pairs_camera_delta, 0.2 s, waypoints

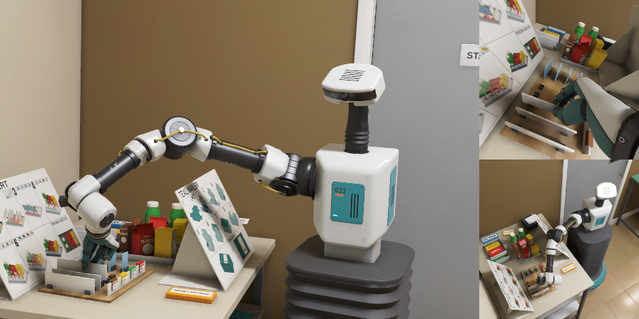R -406 279 1746, -40 88 25, 29 -14 95, 0, tips 15 39 124, 24 52 125, 6 53 125, -10 42 56, -22 42 51. Base. Camera 1470, 5 -99 -14

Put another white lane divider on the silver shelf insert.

position x=+5 y=-87 z=-13 rotation rx=+0.4 ry=+0.0 rz=-0.3 thumb thumb_x=+2 thumb_y=+19 thumb_z=-8 index index_x=-3 index_y=-10 index_z=-4 middle middle_x=+0 middle_y=-8 middle_z=-5 ring ring_x=+0 ring_y=-1 ring_z=+0 little little_x=+0 little_y=+0 little_z=+0 | base forward=+0 left=+0 turn_left=+0.0
